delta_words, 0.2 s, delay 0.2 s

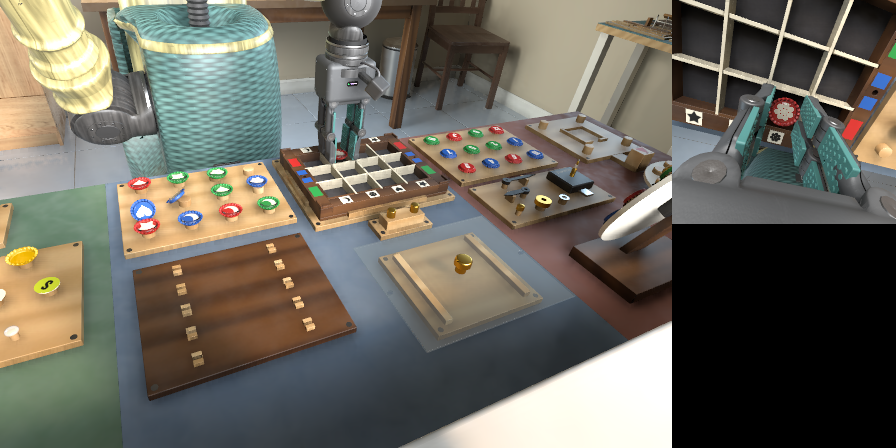R 28 340 661, 0 100 0, -91 0 -42, 30. Camera 381, 4 61 79, 100 -7 0

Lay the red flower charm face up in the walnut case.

R right 1 tipaway 0 open 28
